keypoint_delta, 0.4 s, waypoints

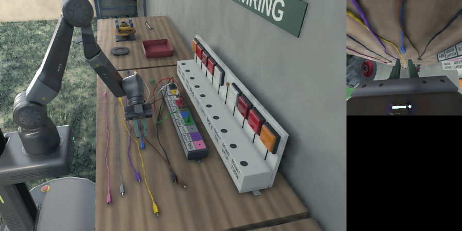R -123 687 836, 19 58 -80, 97 0 23, 20. Base. Camera 1520, 0 58 82, 100 0 0

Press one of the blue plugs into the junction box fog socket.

R500506497499499500499499500
